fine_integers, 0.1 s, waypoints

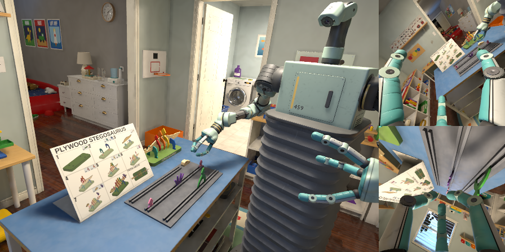R 234 -446 157, 77 -9 -63, 9 100 -2, 23, tips 0 -20 147, 17 10 146, -17 10 146. L 437 149 415, 12 -99 -7, -98 -11 -16, 142, tips 0 82 147, 71 -41 147, -71 -41 147. Base. Camera 989 287 652, -65 -69 -32, -74 67 7
23417,-44588,15712,897,22516,-763,2341,0,-1965,14697,1705,1009,14649,-1705,978,14650,43730,14898,41467,12788,-13284,13772,14210,0,8201,14657,7109,-4106,14652,-7109,-4106,14652,0,0,0

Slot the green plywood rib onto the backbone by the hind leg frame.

23651,-41240,15293,-636,22596,155,2275,0,-2022,14613,1555,1027,14611,-1676,1001,14665,43730,14918,41451,12786,-13295,13778,14210,0,8202,14656,7110,-4106,14652,-7110,-4106,14652,-1,-17,7
